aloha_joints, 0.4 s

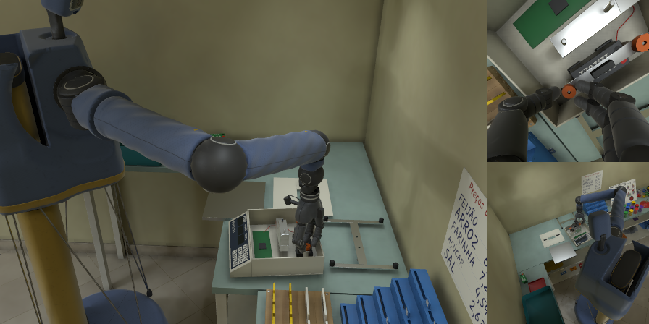R joints 101 75 -117 105 -73 -2 94, 623 -602 87, 0 -1 -100, 90 44 0, 25, tips 0 -25 177, 15 23 178, -15 23 178. Torso joints 749. Base. Camera -79 -1553 1048, 39 78 -49, 89 -45 -1
[1.764, 1.307, -2.042, 1.841, -1.283, -0.041, 1.632, 0.16, 0.000, -0.025, 0.177, 0.015, 0.023, 0.178, -0.015, 0.023, 0.178, 0.749, 0.000, 0.000, 0.000]

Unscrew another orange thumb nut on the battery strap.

[1.779, 1.309, -2.056, 1.844, -1.276, -0.040, 1.630, 0.10, 0.000, -0.020, 0.177, 0.015, 0.018, 0.178, -0.015, 0.018, 0.178, 0.747, 0.000, 0.000, 0.000]
